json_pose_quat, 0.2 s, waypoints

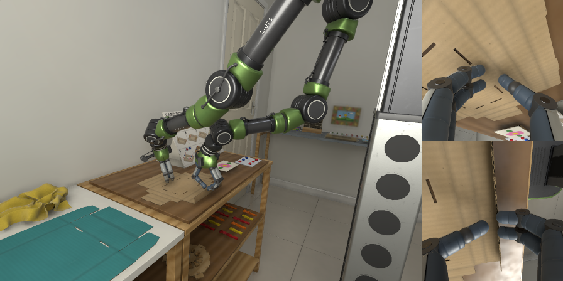R 423 70 812, -13 -1 -99, -99 -4 13, 10, tips 0 -14 130, 12 13 131, -12 13 131. L 616 80 817, -13 -27 -95, 79 -60 6, 18, tips 0 17 146, 12 -19 148, -12 -16 147. Base. Camera -34 796 1195, 52 -83 -22, -84 -54 6
{"right": {"position": [0.423, 0.070, 0.812], "rotation": [0.047, 0.721, -0.690, -0.042], "gripper": 0.010, "thumb": [0.000, -0.014, 0.130], "index": [0.012, 0.013, 0.131], "middle": [-0.012, 0.013, 0.131]}, "left": {"position": [0.616, 0.080, 0.817], "rotation": [0.094, 0.888, 0.435, -0.117], "gripper": 0.018, "thumb": [0.000, 0.017, 0.146], "index": [0.012, -0.019, 0.148], "middle": [-0.012, -0.016, 0.147]}, "base": [0.000, 0.000, 0.000]}

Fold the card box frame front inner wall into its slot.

{"right": {"position": [0.438, 0.070, 0.806], "rotation": [0.086, 0.716, -0.688, -0.081], "gripper": 0.008, "index": [0.012, 0.011, 0.130], "middle": [-0.012, 0.012, 0.131]}, "left": {"position": [0.606, 0.081, 0.799], "rotation": [0.098, 0.891, 0.427, -0.119], "gripper": 0.019, "index": [0.012, -0.021, 0.149]}}
